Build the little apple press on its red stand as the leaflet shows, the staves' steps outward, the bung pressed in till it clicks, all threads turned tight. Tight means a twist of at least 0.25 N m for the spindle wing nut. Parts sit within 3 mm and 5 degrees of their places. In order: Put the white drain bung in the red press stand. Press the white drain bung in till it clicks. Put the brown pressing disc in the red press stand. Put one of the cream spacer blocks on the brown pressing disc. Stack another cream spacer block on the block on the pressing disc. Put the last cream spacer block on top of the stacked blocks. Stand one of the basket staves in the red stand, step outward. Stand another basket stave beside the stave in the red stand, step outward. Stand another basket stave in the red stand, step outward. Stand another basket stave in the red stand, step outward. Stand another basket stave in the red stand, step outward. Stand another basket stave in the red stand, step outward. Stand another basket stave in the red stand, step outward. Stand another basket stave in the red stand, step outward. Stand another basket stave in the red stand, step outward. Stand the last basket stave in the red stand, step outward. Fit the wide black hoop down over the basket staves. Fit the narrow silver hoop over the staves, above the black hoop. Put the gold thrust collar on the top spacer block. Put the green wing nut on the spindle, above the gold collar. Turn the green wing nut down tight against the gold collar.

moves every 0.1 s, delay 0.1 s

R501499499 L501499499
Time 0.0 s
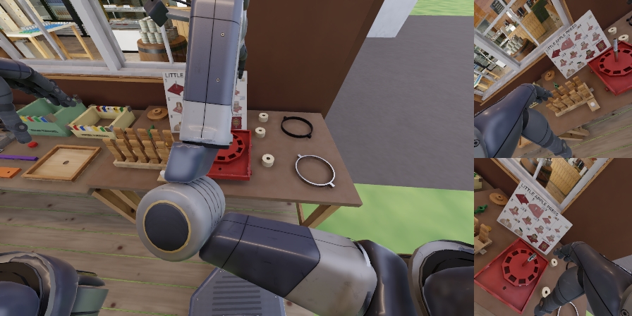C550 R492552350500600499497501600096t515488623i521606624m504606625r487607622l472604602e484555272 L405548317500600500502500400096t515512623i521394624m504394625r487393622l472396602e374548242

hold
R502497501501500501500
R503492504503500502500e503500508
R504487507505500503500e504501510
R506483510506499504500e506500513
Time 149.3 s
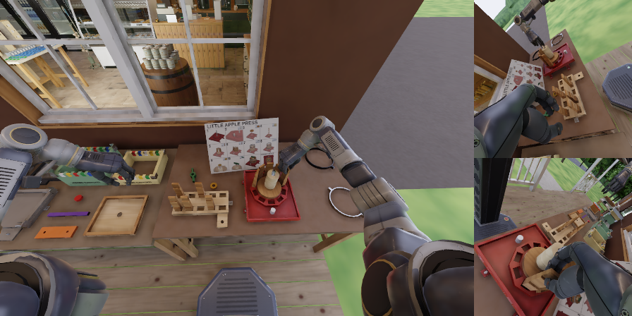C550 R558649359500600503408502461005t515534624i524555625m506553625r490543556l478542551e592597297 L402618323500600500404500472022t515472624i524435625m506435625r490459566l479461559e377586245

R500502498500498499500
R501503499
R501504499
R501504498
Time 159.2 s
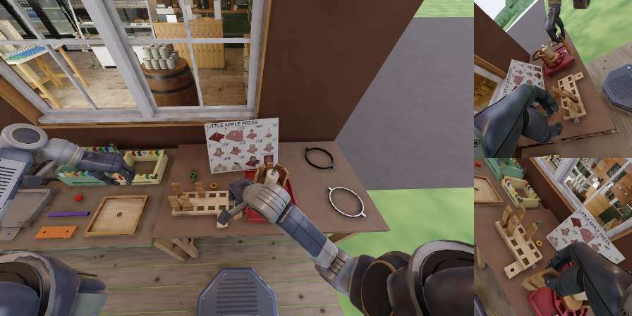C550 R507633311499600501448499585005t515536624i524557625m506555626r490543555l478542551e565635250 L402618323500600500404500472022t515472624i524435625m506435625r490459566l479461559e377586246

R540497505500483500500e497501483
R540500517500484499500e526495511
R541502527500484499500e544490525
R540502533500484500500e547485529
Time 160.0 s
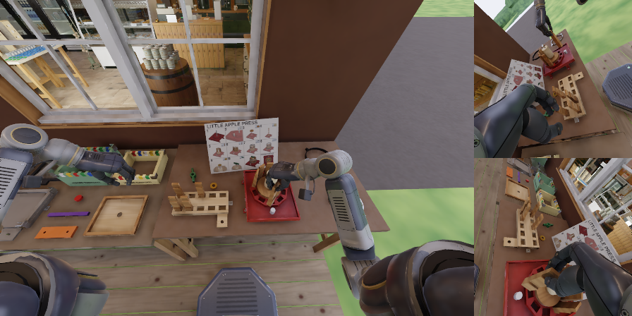C550 R541632331499600500414499551005t515536624i524557625m506555626r490543555l478542551e589624263 L402618323500600500404500472022t515472624i524435625m506435625r490459566l479461559e377586246

R533507533501486500500
R529512528500488501500
R523518521500491500500i498493497m499489494
R517522514501494500500
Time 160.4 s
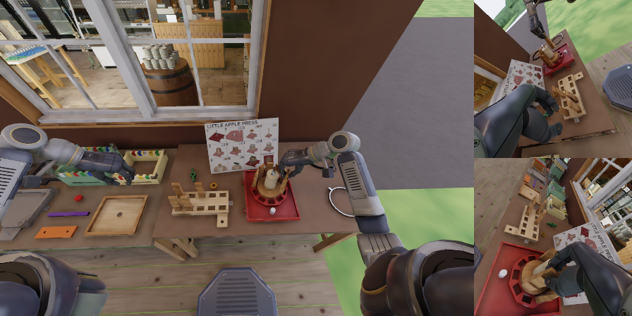C550 R555636345498600500405498533005t515536624i524557625m506555626r490543555l478542551e595616272 L402618323500600500404500472022t515472624i524435625m506435625r490459566l479461559e377586245

R510523507501497500500
R504521502
R501516500
R500509499
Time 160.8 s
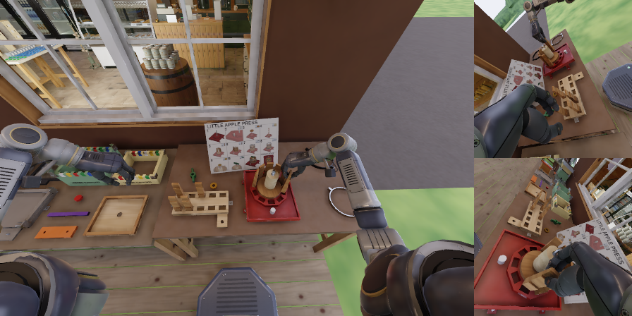C550 R558646349498600500404498528005t515536624i523557625m505555625r490543555l478542551e593618272 L402618323500600500404500472022t515472624i524435625m506435625r490459566l479461559e377586245

R500504499
hold
R500499499500499500500t499517494
hold
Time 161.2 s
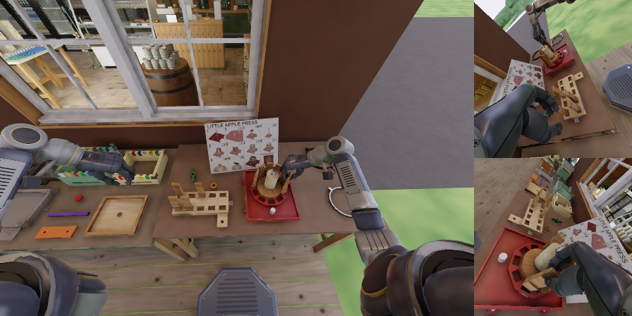C550 R558648349498600501404498528005t515536624i523557625m505555625r490543555l478542551e593618272 L402618323500600500404500472022t515472624i524435625m506435625r490459566l479461559e377586245

hold
hold
R501500498501499500500
R502501498501497499500
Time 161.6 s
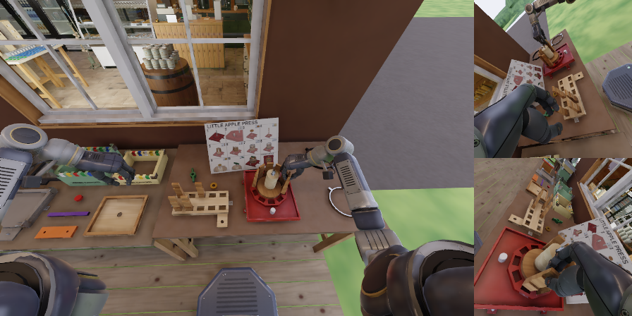C550 R558648349498600501404498527005t515536624i523557625m505555625r490543555l478542551e593618272 L402618323500600500404500472022t515472624i524435625m506435625r490459566l479461559e377586245

R502501498501495498500
R501501498502494498500
R501502498502495499500
R501502498501496499500
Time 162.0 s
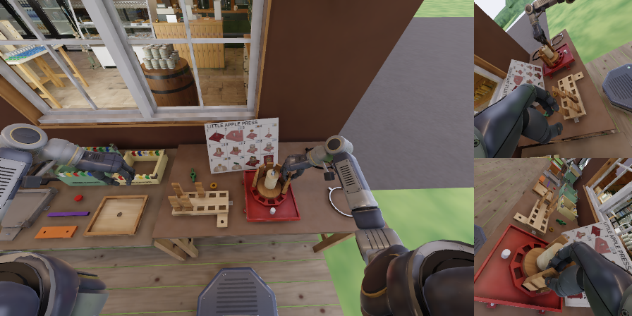C550 R559649349501600503402500519005t515536624i523557625m505555625r490543555l478542551e594617272 L402618323500600500404500472022t515472624i524435625m506435625r490459566l479461559e377586245

R501503499
R501503499
R500504499
R500504499
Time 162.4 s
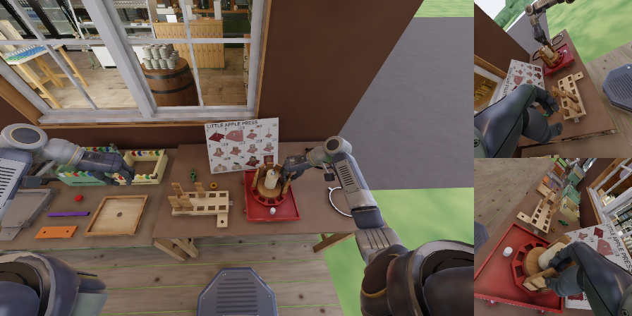C550 R559650349501600503402501517005t515536624i523557625m505555625r490543555l478542551e593617272 L402618323500600500404500472022t515472624i524435625m506435625r490459566l479461559e377586245

R500504499
R501504499e502498500
R501505499t499516494m500488494
R501504499
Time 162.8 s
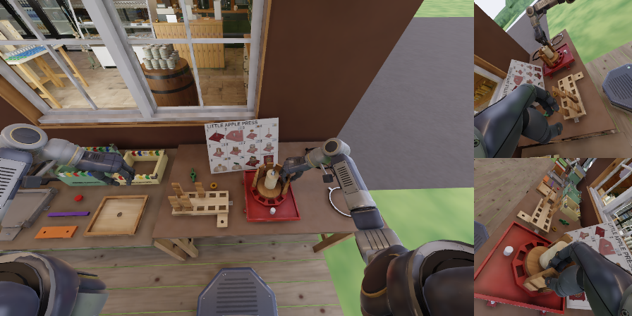C550 R559653349501600503402501518005t515536624i523557625m505555625r490543555l478542551e594617272 L402618323500600500404500472022t515472624i524435625m506435625r490459566l479461559e377586245

R500504498
R500504499
R501503499
R501502499
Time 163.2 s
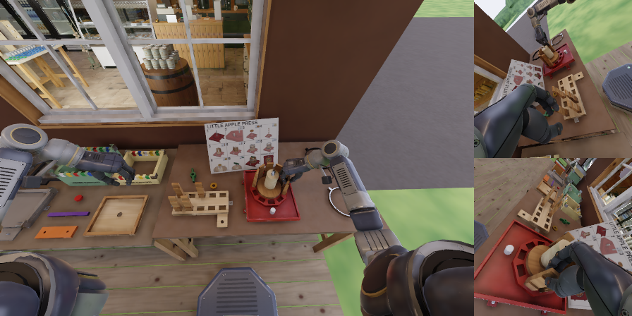C550 R559655349501600503402501518005t514536625i523557625m505555625r490543555l478542551e593618271 L402618323500600500404500472022t515472624i524435625m506435625r490459566l479461559e377586245

hold
R500500499
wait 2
Rt499513496i500495499m501491496
R501500499t499504499i500498500m500497499
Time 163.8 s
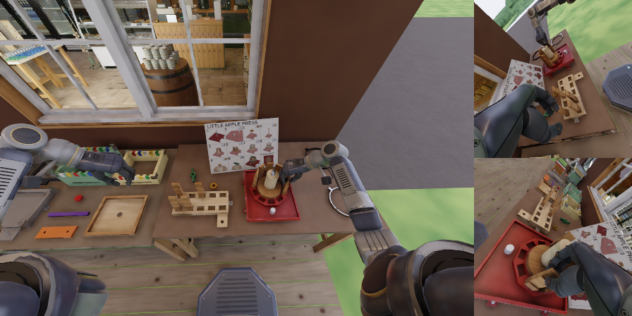C550 R559655349501600503402501518005t514536625i523557625m505555625r490543555l478542551e593618271 L402618323500600500404500472022t515472624i524435625m506435625r490459566l479461559e377586245

Rt500499500i500501500m499501500
Rt500498500i499502500m499502500
R500497499t500497500i500504500m500503500
R500493499t500496500i500505500m500504500
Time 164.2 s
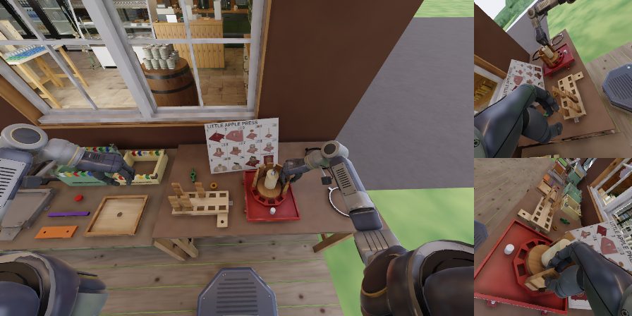C550 R559655349501600503402501518010t514533625i523558625m505557626r490543555l478542551e593618272 L402618323500600500404500472022t515472624i524435625m506435625r490459566l479461559e377586246

R501486499t500490500i500512500m500513500r500499504l501499504
R501480499i500509500m501512500l500499503
R500472499i500506500r500498507l501498505
R500465498r500499503l500499503
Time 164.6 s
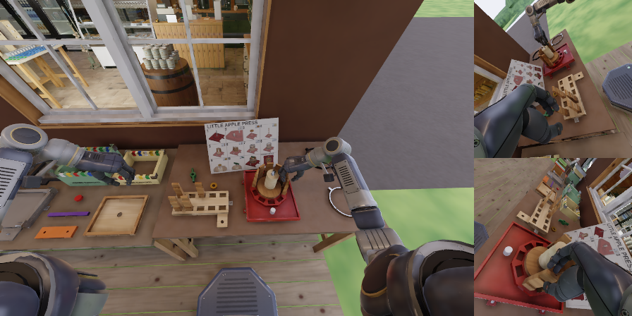C550 R559648349501600503402501518030t514524625i523569625m505569626r490542559l478541554e595616273 L402618323500600500404500472022t515472624i524435625m506435625r490459566l479461559e377586245

R496463499500502500500t501499500i500501500m501501500r500500502
R490466499500504500500r500500502l500500502e506489510
R482475499500506500500
R474485500500510501500r500500502l501500502
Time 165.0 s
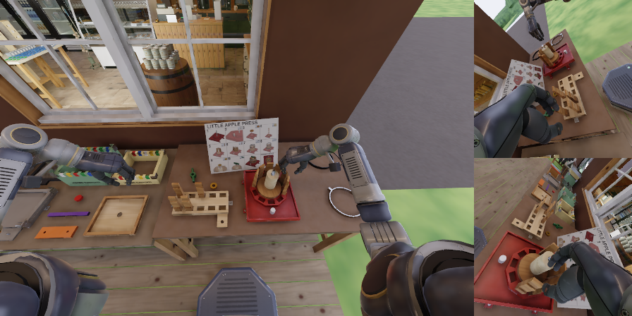C550 R556633349502600504402501522033t515523625i523570625m506571626r490541563l478539557e597612277 L402618323500600500404500472022t515472624i524435625m506435625r490459566l479461559e377586245

R464497500499514501500r500500502l501500502
R457507500499516500500r500500502
R453512500500517500500
R452514500500518500500
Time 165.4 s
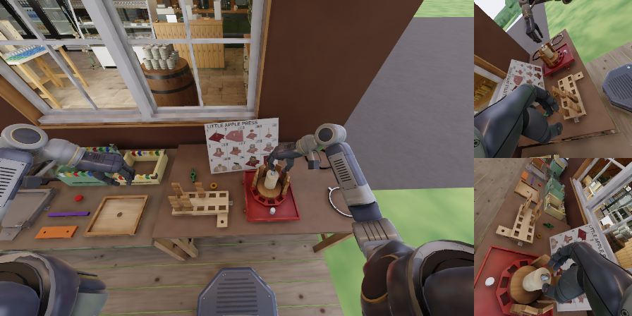C550 R539633349502600502409501542033t515523625i523571625m506571626r490541565l479539559e589617277 L402618323500600500404500472022t515472624i524435625m506435625r490459566l479461559e377586245

R451515500500519501500e480511503
R451516500500519501500
R452516500500518500500
R452515499500518500500
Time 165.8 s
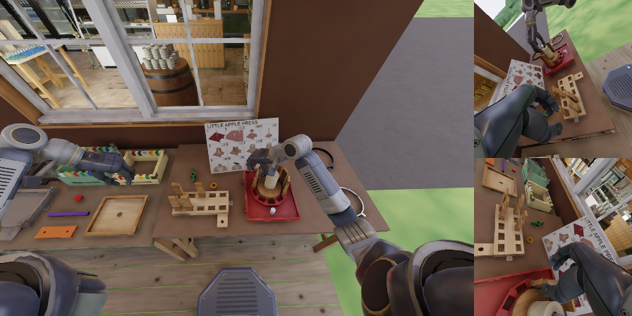C550 R517640350502600501425501566033t515523625i523571625m506571626r490541566l479539559e580621280 L402618323500600500404500472022t515472624i524435625m506435625r490459566l479461559e377586246

R452516499500519501500
R452516500500519501500
R452515501501519500500
R452515501501519500500e466493519
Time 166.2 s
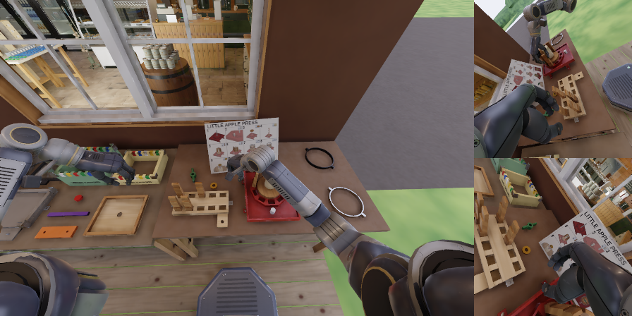C550 R494647350502600500447501585033t515523625i523571625m506571626r490541566l479539559e566622286 L402618323500600500404500472022t515472624i524435625m506435625r490459566l479461559e377586246

R453516500500519501500e463490520
R453516500500519501500e459489518
R454515501501518501500e454487515
R456513501501517501500e453484512
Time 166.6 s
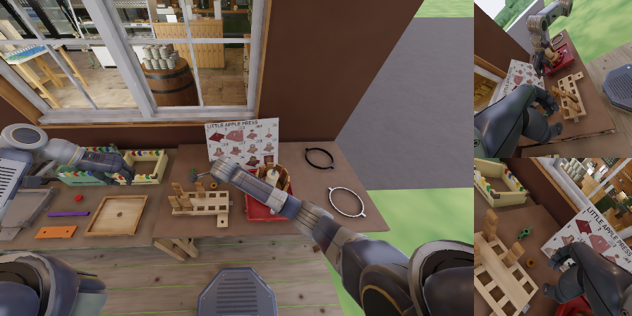C550 R472654351501600499473501596033t515523625i523571625m506571626r490541566l479539559e548617294 L402618323500600500404500472022t515472624i524435625m506435625r490459566l479461559e378586245

R463511500500515501500
R471509499500512501500
R480506499501508501500
R488503500501505500500
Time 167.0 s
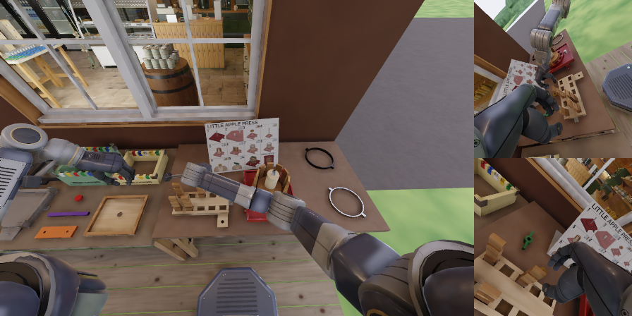C550 R457660351501600499493501600033t515523625i523571625m506571626r490541566l479539559e532611295 L402618323500600500404500472022t515472624i524435625m506435625r490459566l479461559e378586245

R495500500
R500500499500501501500
hold
hold
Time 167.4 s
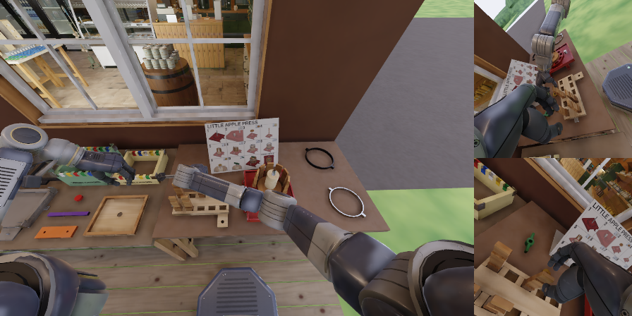C550 R454660351500600500497500600033t515523625i523571625m506571626r490541566l479539559e530610295 L402618323500600500404500472022t515472624i524435625m506435625r490459566l479461559e378586245

R501503499t500506500i500496500m500495500
R502509500i500495500m500494500
R502513500500501500500t500506500i500495500m500494500
R501514499t500506500i500495500m500494500
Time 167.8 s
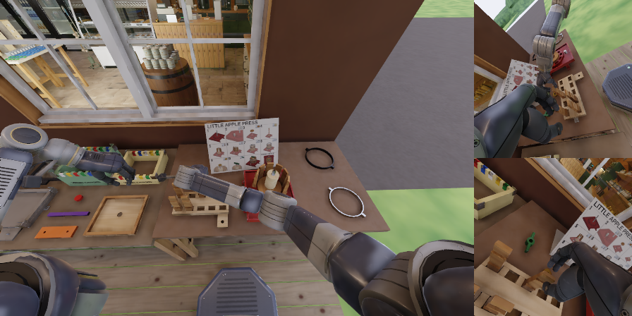C550 R455663352500600500497500600024t515528625i523567625m506566626r490541566l479539559e529611295 L402618323500600500404500472022t515472624i524435625m506435625r490459566l479461559e378586245

R501512499t500505500i500495500m500494500
R501508499t500506500i500495500m500494500
Rt500506500i500495500m500494500
R501500499t500506500i500495500m500494500
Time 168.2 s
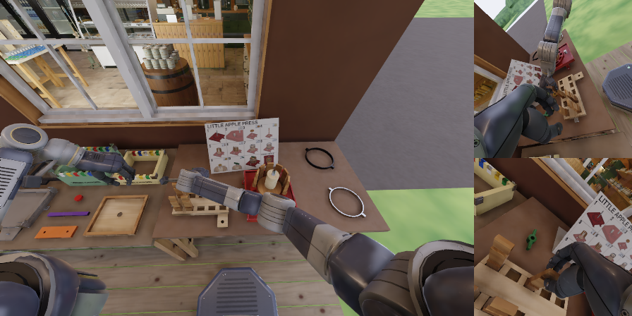C550 R454668352500600499498501600011t515534625i523561625m506559626r490541566l479539559e529611294 L402618323500600500404500472022t515472624i524435625m506435625r490459566l479461559e378586245

Rt500501499i500495500m500499499
R502500499i500494500
Rt500510497i500497499m500495498
R501500499t501518495i499496498m499491497r500500497l500500498
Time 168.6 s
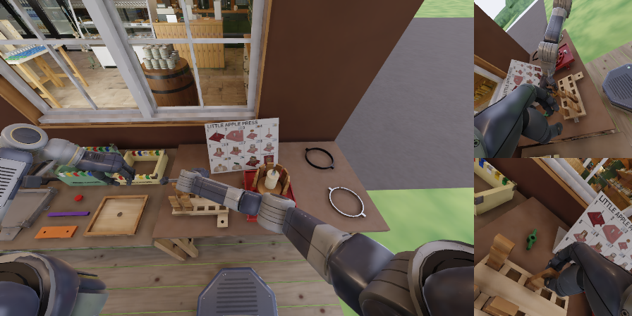C550 R455668352500600500498500600008t515534625i524556626m506557625r490541566l479539559e529611294 L402618323500600500404500472022t515472624i524435625m506435625r490459566l479461559e378586246

Rt502523492i498494496m499489496
Ri498492496m499489495r500500497l501500497
Rt502520493r500500497
Rl501501498
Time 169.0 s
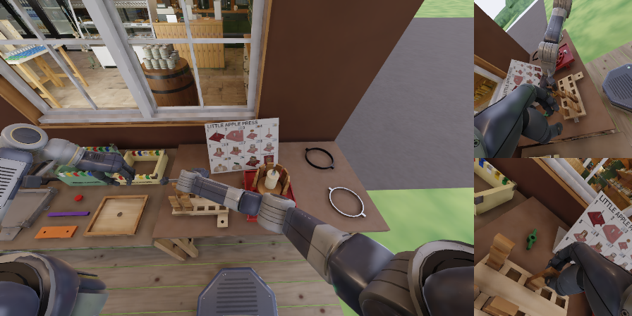C550 R454668352500600500498500600005t515537625i524557625m506557626r490541562l479539557e529611294 L402618323500600500404500472022t515472624i524435625m506435625r490459566l479461559e378586246

R501499499r500500497l500500498
R501497499
R501493499i498491497r500501497l500500498
R501486499
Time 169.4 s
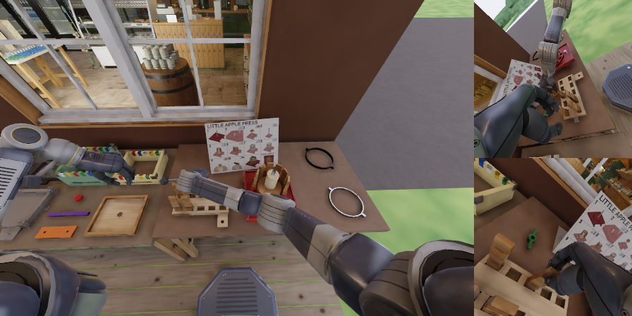C550 R454668351500600500498500600005t516537625i524557625m506557626r490540559l479540554e529611294 L402618323500600500404500472022t515472624i524435625m506435625r490459566l479461559e378586245

R501479499r500501498l500501498
R501470499
R502463499r500501498l500501498
R506460497500499500500e505492510
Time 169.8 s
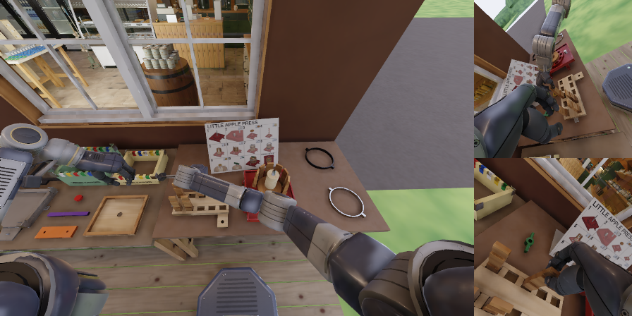C550 R454657351500600500498500600005t516537625i523558625m506557626r490542557l478541552e530609296 L402618323500600500404500472022t515472624i524435625m506435625r490459566l479461559e378586245

R512461494500498500500e511494510
R520466490500496500500
R528473486500495500500
R537481482500494499500
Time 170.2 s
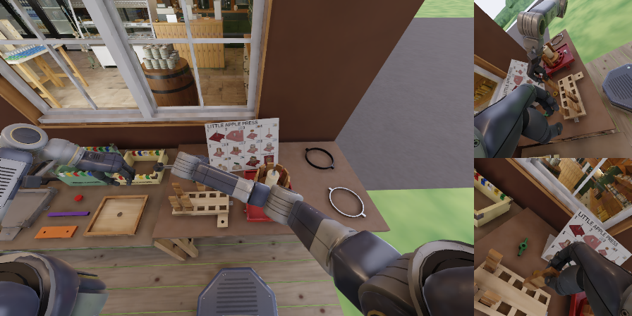C550 R461641348500600500493500600005t516537625i523558625m506557626r490542556l478541551e538610298 L402618323500600500404500472022t515472624i524435625m506435625r490459566l479461559e378586245

R543487479500492499500
R546490477500491500500
R547491476500491500500
R547492477500491500500e537517476
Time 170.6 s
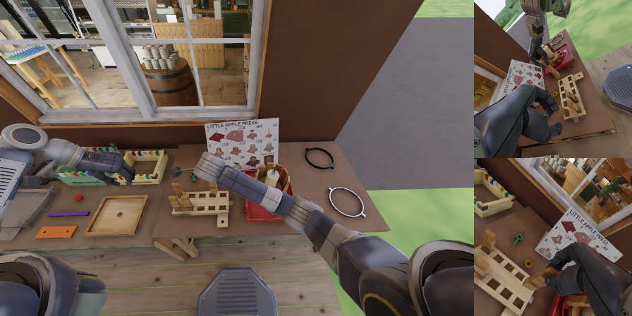C550 R480635340500600501482499598005t516537625i523558625m506557626r490542556l478541551e555620290 L402618323500600500404500472022t515472624i524435625m506435625r490459566l479461559e378586245

R547493478499491500500
R548494483499491500500
R549495488500491500500
R549496494500491500500
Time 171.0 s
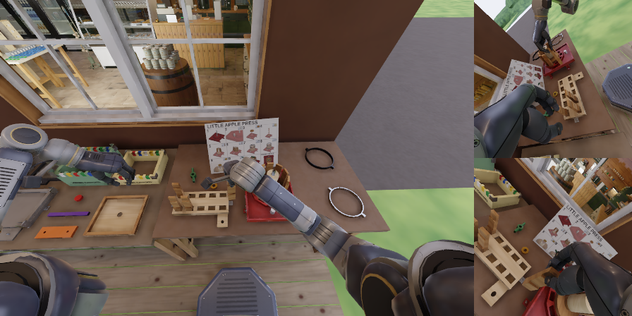C550 R501632332499600501468499595005t516537625i523558625m506557626r490542556l478541551e569627275 L402618323500600500404500472022t515472624i524435625m506435625r490459566l479461559e377586246

R550498500500491500500e518508469
R551500506500491500500e516505473
R551501510500490500500t500519493i499490496r499501500l500501500e514502479
R552501511500490499500e513500485
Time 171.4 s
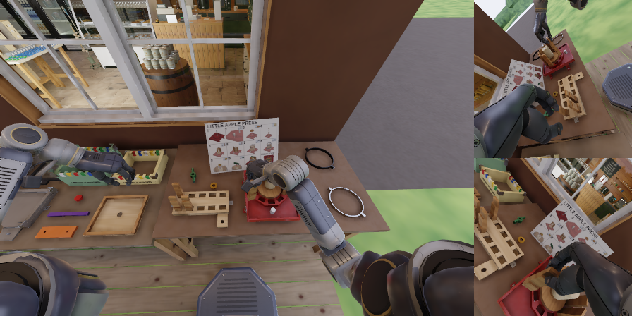C550 R523632333499600501455499589005t516537625i523558625m506557626r490542556l478541551e575630263 L402618323500600500404500472022t515472624i524435625m506435625r490459566l479461559e377586246

R551502511501491499500e514498490
R546506510501492500500
R541512509500493500500
R531518507500494500500
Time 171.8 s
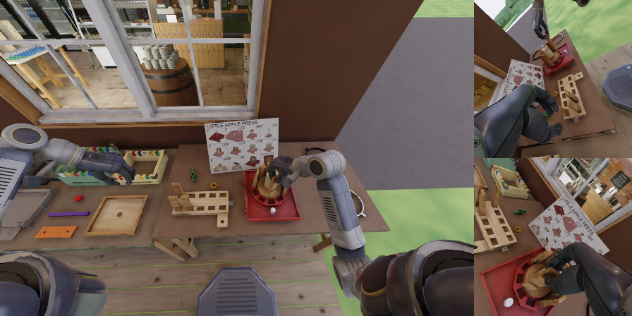C550 R544634338499600502444498583005t515537625i524557625m507557626r490543556l478542551e580630258 L402618323500600500404500472022t515472624i524435625m506435625r490459566l479461559e377586246

R522522504500496500500
R512523502500497499500
R505522500
R502516499
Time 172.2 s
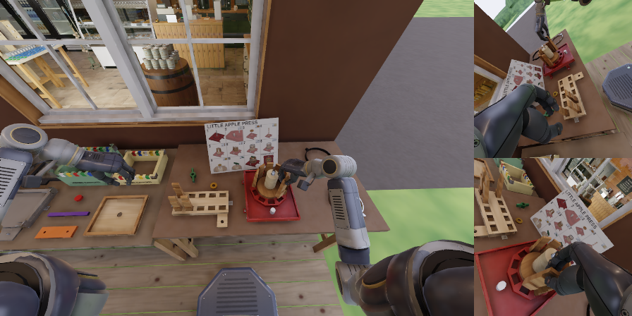C550 R552644340499600501439499579005t515537625i524557625m507557626r490543556l478542551e577631253 L402618323500600500404500472022t515472624i524435625m506435625r490459566l479461559e377586246

R501509499
hold
hold
hold
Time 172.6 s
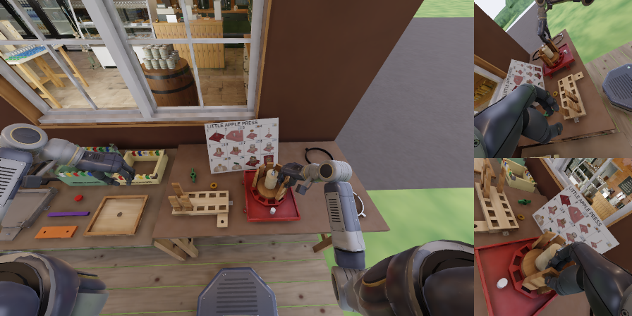C550 R552648340500600501439499579005t515537625i524557625m507557626r490543556l478542551e576632252 L402618323500600500404500472022t515472624i524435625m506435625r490459566l479461559e377586246

R501500499501500500500
R502501499
R502502498501499498500
R502503498501499497500
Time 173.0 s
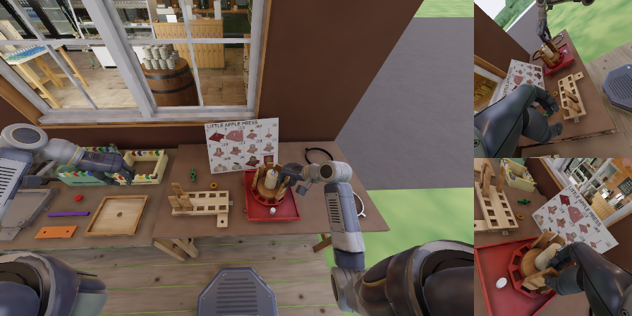C550 R553648340501600502438499579005t515537625i524557625m507557626r490543556l478542551e575632252 L402618323500600500404500472022t515472624i524435625m506435625r490459566l479461559e377586246

R502503498501499498500
R502503498
R501503499500500499500
R501504499
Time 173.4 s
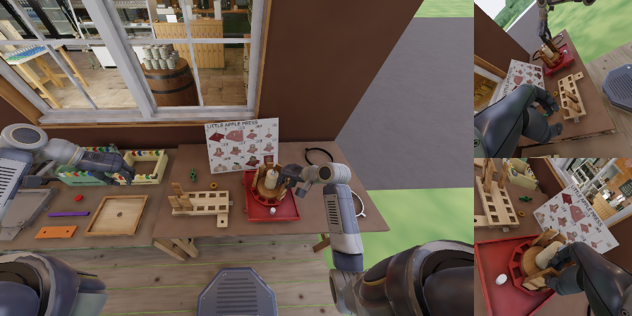C550 R553650340503600503438500578005t515537625i524557625m507557626r490543556l478542551e574633251 L402618323500600500404500472022t515472624i524435625m506435625r490459566l479461559e377586246

R500505499t502519493
R501505499
R501504499
R501504499
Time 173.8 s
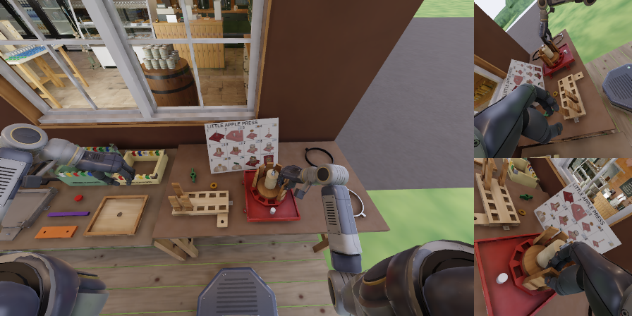C550 R553652340504600503438500578005t516537625i524557625m507557626r490543556l478542551e573633250 L402618323500600500404500472022t515472624i524435625m506435625r490459566l479461559e377586246

R501505499
R501505499
R501504499
R500503499
